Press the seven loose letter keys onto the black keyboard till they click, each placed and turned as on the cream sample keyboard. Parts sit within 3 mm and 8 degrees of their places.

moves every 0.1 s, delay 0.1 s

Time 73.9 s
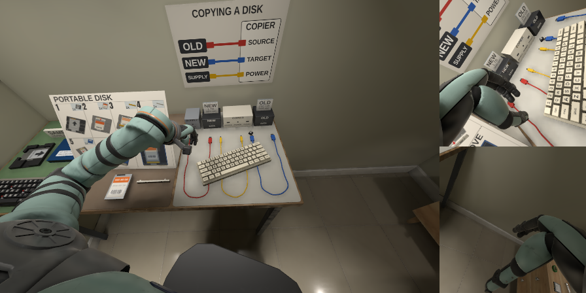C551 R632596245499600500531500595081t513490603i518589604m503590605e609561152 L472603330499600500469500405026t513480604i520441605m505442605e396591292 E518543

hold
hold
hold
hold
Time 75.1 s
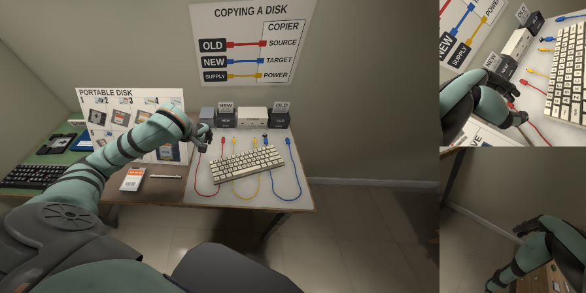C550 R635596226500600500544500590081t513490603i518589604m503590605e600562137 L488603333500600500456500410026t513480604i520441605m505442605e410591306 E527543

E551500
hold
hold
hold
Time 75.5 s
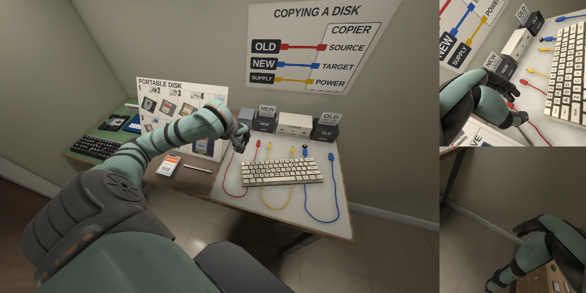C549 R632596198500600500562500578081t513490603i518589604m503590605e579562118 L511604334500600500438500422026t513480604i520441605m505442605e429591324 E539543

hold
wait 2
L507501502
L516503505500501500500
L526506508500503500500
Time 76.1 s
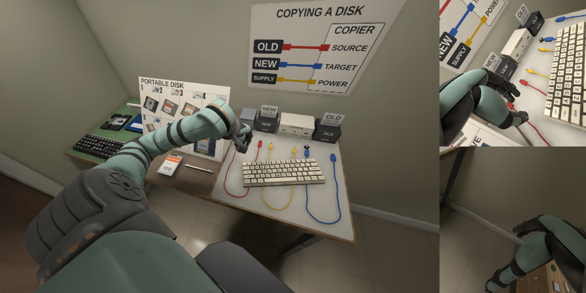C549 R632596197500600500563500578081t513490603i518589604m503590605e578562117 L513604334500600500437500422026t513480604i520442605m505442605e431592325 E539543

L535509511500505500500
L545511514500506499500
L553513517501507499500
L556514517501507499500
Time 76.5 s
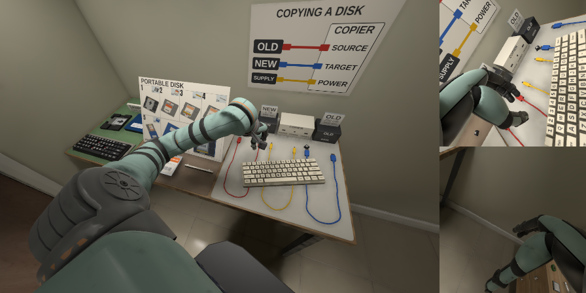C549 R632596197500600500563500578081t513490603i518589604m503590605e578562117 L532609340499600499431499427026t513480604i520441605m505442605e451596326 E539543

L556515517501507499500
L556515518501508499500
L556514518501508498500
L555515517500507498500
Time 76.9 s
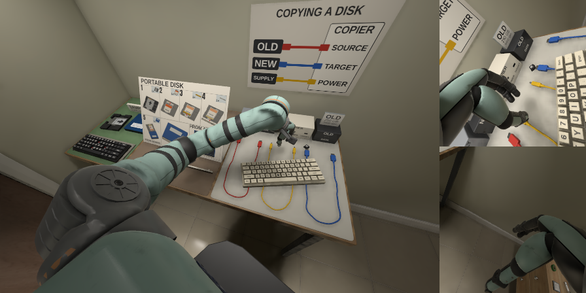C549 R632596197500600500563500578081t513490603i518589604m503590605e578562117 L557617348498600499423498436026t513480604i520441605m505442605e472594326 E539543

L550516516501507498500
L538519512501506498500
L524521508501505498500
L511517504
